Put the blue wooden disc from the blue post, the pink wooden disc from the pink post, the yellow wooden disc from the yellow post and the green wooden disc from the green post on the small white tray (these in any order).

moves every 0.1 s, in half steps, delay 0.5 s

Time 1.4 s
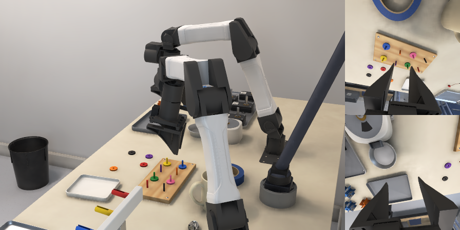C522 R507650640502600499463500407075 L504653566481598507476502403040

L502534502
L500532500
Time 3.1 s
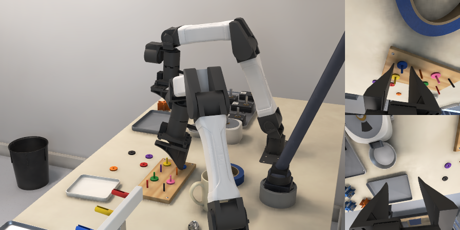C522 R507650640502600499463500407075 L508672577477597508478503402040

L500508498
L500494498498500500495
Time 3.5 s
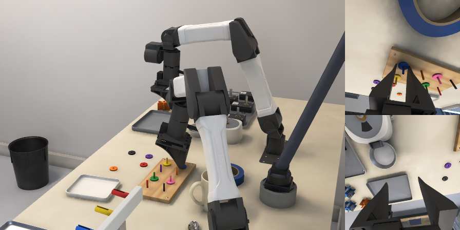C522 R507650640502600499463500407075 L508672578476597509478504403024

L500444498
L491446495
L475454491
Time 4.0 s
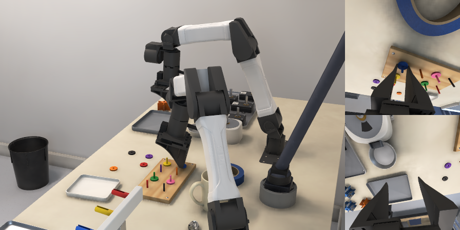C522 R507650640502600499463500407075 L507670577476597508478503402024

L398486466
L388490465
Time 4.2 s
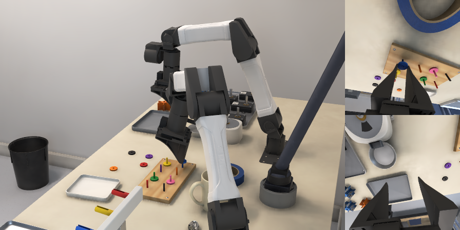C522 R507650640502600499463500407075 L507666577477597508479503402024

L384492464
L382496464502502502500
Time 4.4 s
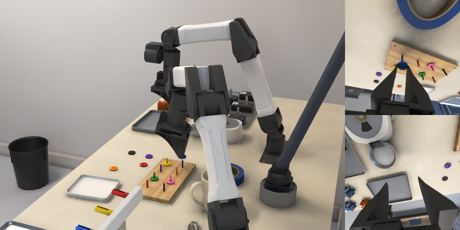C522 R507650640502600499463500407075 L506662577477597508478502402024

L382502462
L384506460
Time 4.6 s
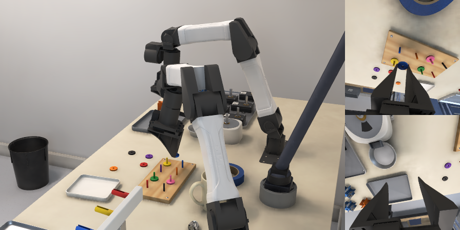C522 R507650640502600499463500407075 L498661574477597507478502402024

L385506458
L388506459
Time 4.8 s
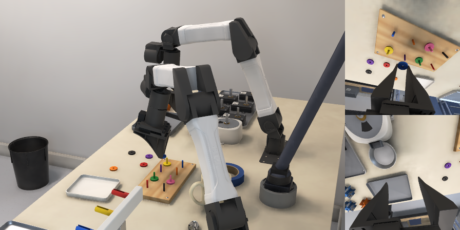C522 R507650640502600499463500407075 L488660571476597507478502402024

L394508462
L409514468498500500500
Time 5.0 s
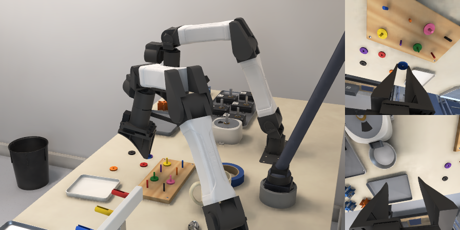C522 R507650640502600499463500407075 L477659568475597509478503403024

L431524475
L456534480
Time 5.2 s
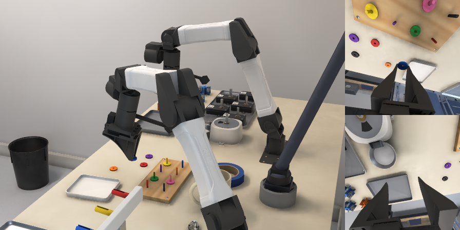C522 R507650640502600499463500407075 L465659564475596509477503403024

L478538487498500498500
L489532494
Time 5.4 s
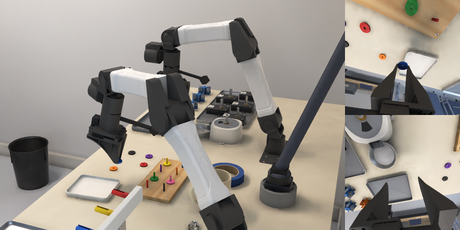C522 R507650640502600499463500407075 L455660561475596509477503403024

L496534499
L500528498
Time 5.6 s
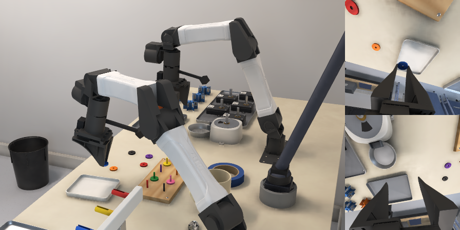C522 R507650640502600499463500407075 L445660559474596509477503403024

hold
hold
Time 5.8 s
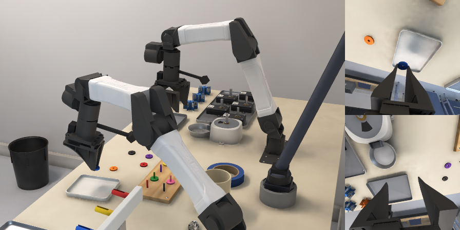C522 R507650640502600499463500407075 L441664557474596508477502403024

hold
L501504494
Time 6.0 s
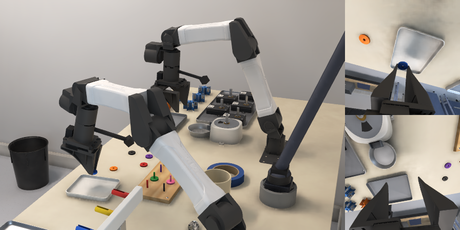C522 R507650640502600499463500407075 L439666556474596508478503403024

L502514488
L504520488
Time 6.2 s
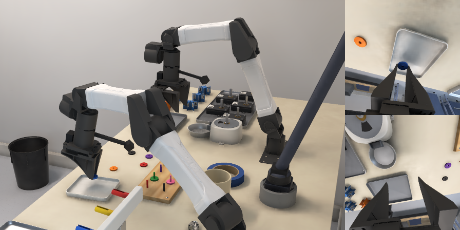C522 R507650640502600499463500407075 L439670556475596508478502403024

L501518494
L500514500
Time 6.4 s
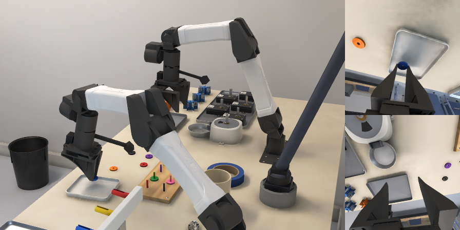C522 R507650640502600499463500407075 L439670556475597507478502403024

L500508500502500500510
L498506500502500500508
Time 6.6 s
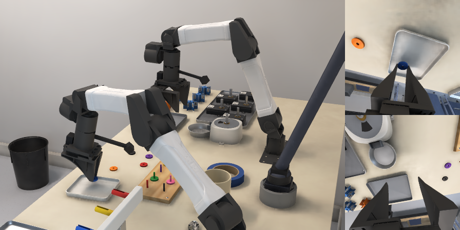C522 R507650640502600499463500407075 L439671555475596508478502403024

hold
hold
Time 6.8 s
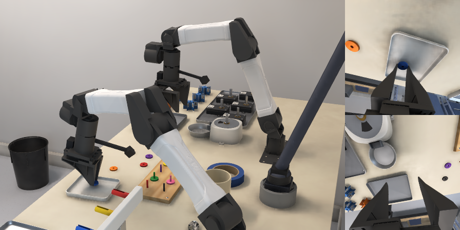C522 R507650640502600499463500407075 L440674554475597507478502403024

hold
hold
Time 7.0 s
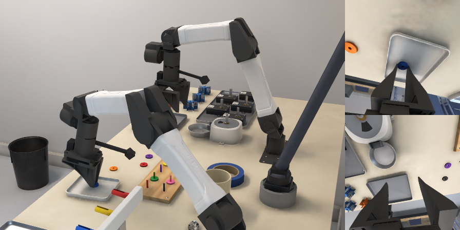C522 R507650640502600499463500407075 L440675554475597507478502403026

L502490500
L504472499
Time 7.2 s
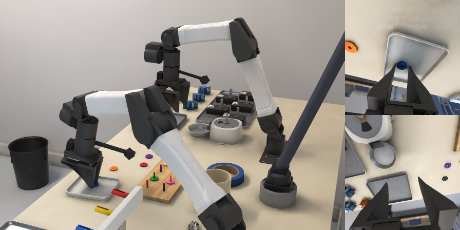C522 R507650640502600499463500407075 L440675554475597508478502403032

L514448498
L530426502
L562424504
L592434504504500503504
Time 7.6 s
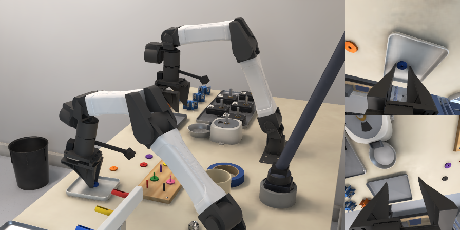C522 R507650640502600499463500407075 L440675554475596508478502403032

L617462502
L625484501502500500504
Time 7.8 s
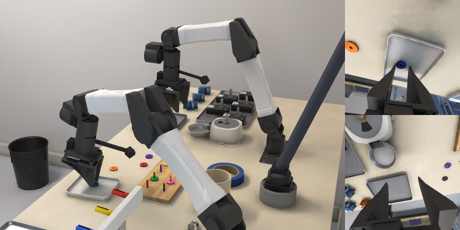C522 R507650640502600499463500407075 L441673554476597507477502403032

L630500497
L630502497
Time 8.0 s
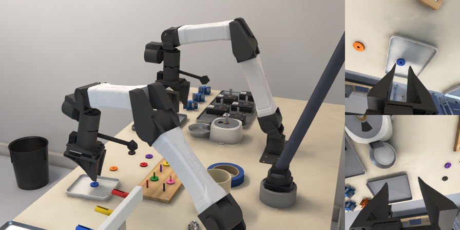C522 R507650640502600499463500407075 L444666554476597507478502403032

L619500498
L611500501
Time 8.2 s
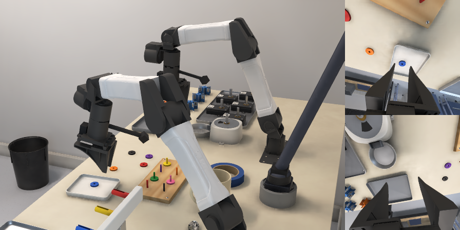C522 R507650640502600499463500407075 L454661554475597509477503403036

L593506500
L573512500502500500500
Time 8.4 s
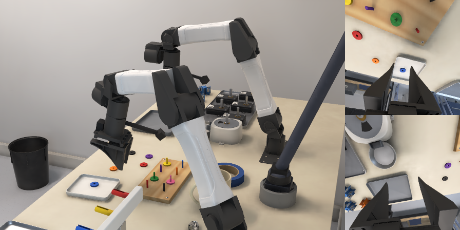C522 R507650640502600499463500407075 L466660554476597509477503403040

L549520498
L528524500
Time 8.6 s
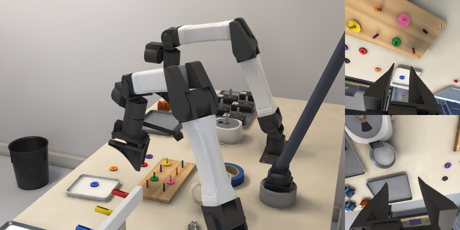C522 R507650640502600499463500407075 L478660554476597509477503403040

L512528500
L504528501
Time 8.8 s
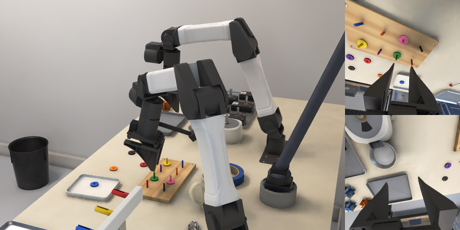C522 R507650640502600499463500407075 L488660554476597509477503403040

L500526500
L500522500
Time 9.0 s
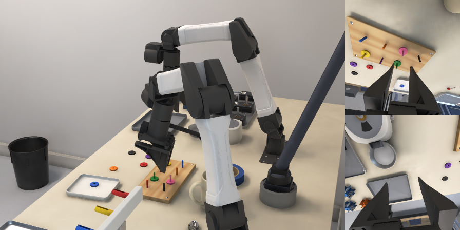C522 R507650640502600499463500407075 L495662554476597509477504403040

L502518500
L500512498
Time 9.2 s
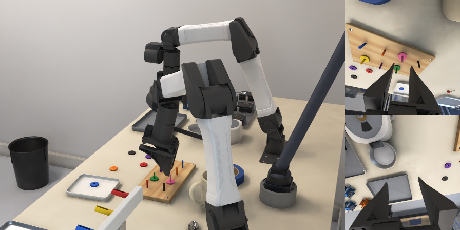C522 R507650640502600499463500407075 L497665554476597509477504403040

hold
hold
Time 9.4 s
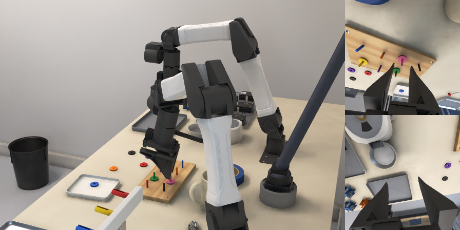C522 R507650640502600499463500407075 L497667554476597510477504403040

L504520499
L504532499
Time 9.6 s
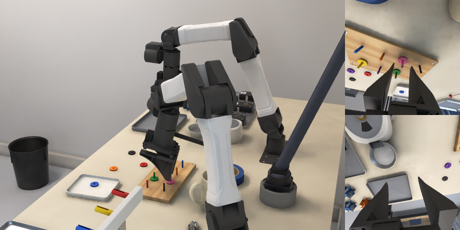C522 R507650640502600499463500407075 L497669554476597510477505403040

L502532498
L500520498
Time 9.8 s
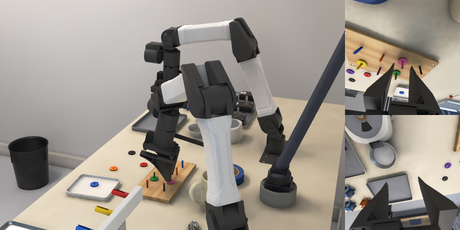C522 R507650640502600499463500407075 L497669554476597510477505403040

L500514500
L500514500498498500480
hold
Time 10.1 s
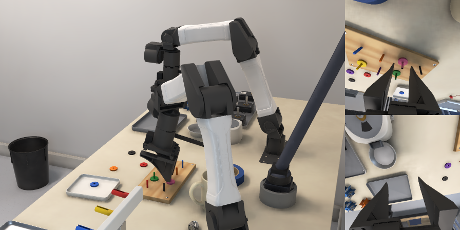C522 R507650640502600499463500407075 L497670554476596510477505403040

hold
hold
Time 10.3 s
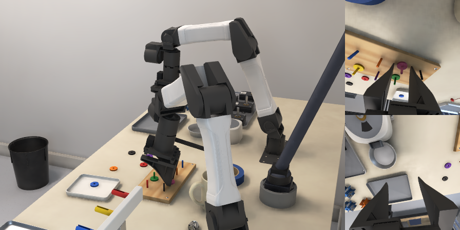C522 R507650640502600499463500407075 L498672554476597510477504403040

L499506496
L499492496498500502495
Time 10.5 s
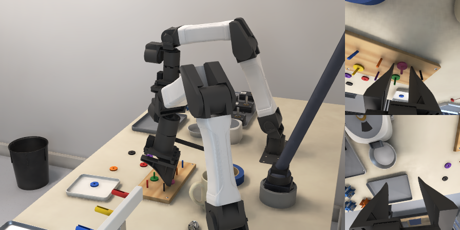C522 R507650640502600499463500407075 L498672554476597510477504403040

L503474496
L498450498
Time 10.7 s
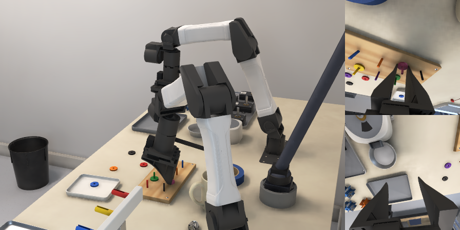C522 R507650640502600499463500407075 L498672554476597510478505403024

L494438497
L490442497
L471456492
L441472488
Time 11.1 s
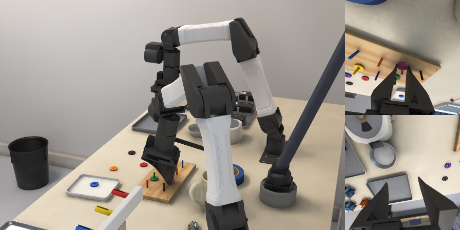C522 R507650640502600499463500407075 L498672554476597510478505403024

L411482486
L391492485
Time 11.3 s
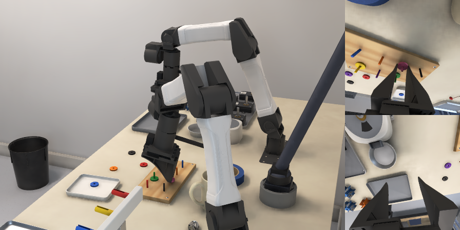C522 R507650640502600499463500407075 L498669554476597509478504403024

L379500482
L378502480498500500500
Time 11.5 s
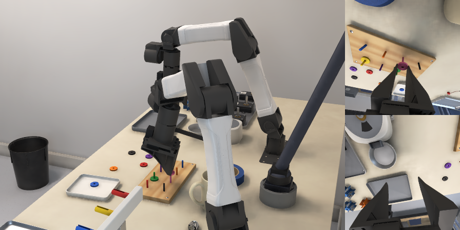C522 R507650640502600499463500407075 L497663554476597510478504403024

L378502480
L378502480498500502500
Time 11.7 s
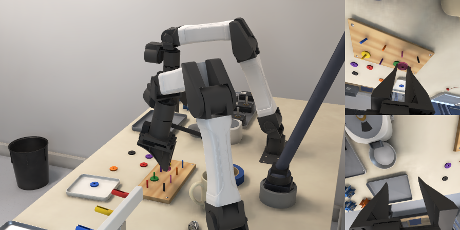C522 R507650640502600499463500407075 L493661553476597509478504403024

L380504478
L386506477
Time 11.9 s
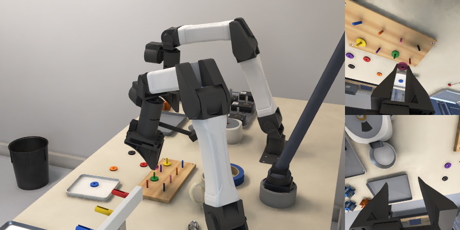C522 R507650640502600499463500407075 L483659552475596510478504403024

L404512481
L425524484
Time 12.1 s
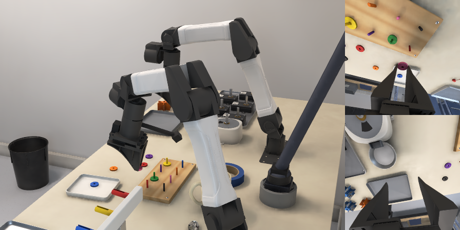C522 R507650640502600499463500407075 L471660550475596510478504403024

L453532488
L475538491
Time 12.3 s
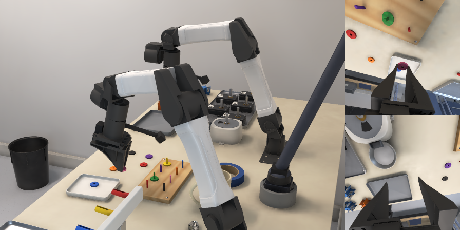C522 R507650640502600499463500407075 L459660549474596510478504403024

L489536494
L496532497
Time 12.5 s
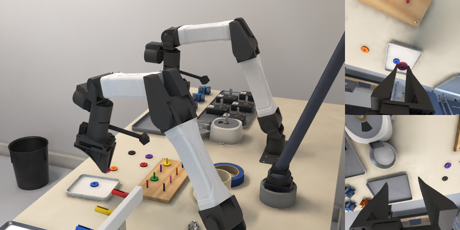C522 R507650640502600499463500407075 L448660547473596510478503403024

L500526498
L502520498
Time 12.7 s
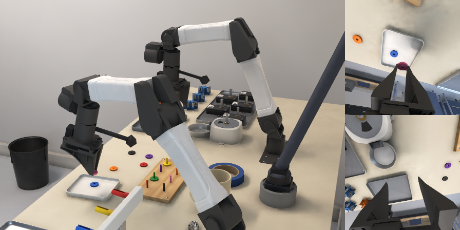C522 R507650640502600499463500407075 L440661546473596510478504403024

hold
hold
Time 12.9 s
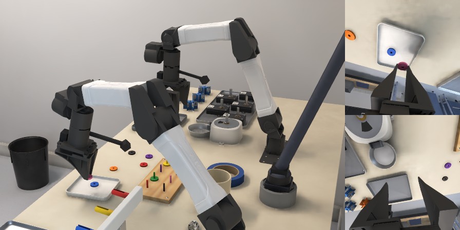C522 R507650640502600499463500407075 L437665545474596509478503403024

hold
L500514500
